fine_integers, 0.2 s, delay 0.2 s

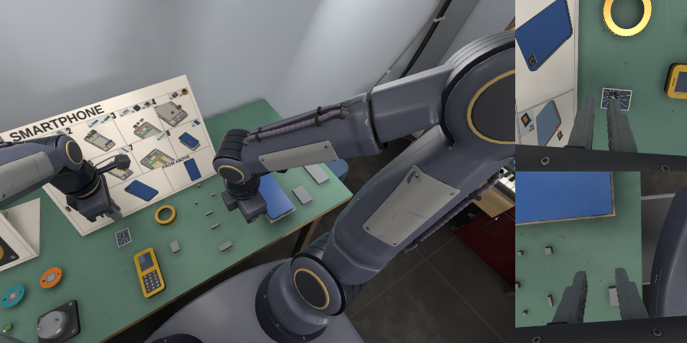R 270 -143 105, 0 -4 -100, -100 0 0, 28. L 441 140 87, 0 -1 -100, -100 0 0, 12. Base. Camera 35 -36 638, 50 -29 -82, -50 -87 0
27015,-14344,10540,21954,-22061,531,2816,44135,13955,8749,22159,-22113,134,1238,0,0,0

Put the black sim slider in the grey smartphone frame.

done
